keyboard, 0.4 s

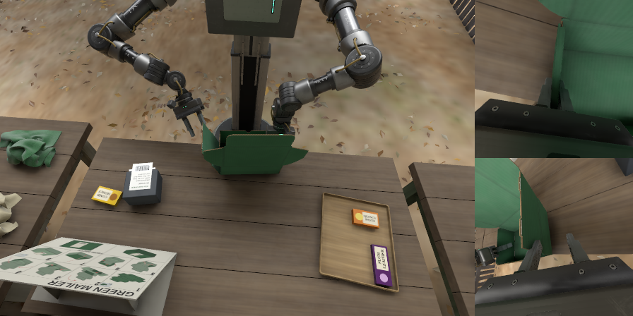R -150 771 620, 38 67 -64, -90 43 -9, 50. L 176 856 569, -3 92 -40, -100 -1 5, 11. Base. Camera 1690, 1 84 54, 100 -1 0

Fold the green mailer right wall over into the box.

R> d41 r9 s26 i9 l6 z15 L> x11
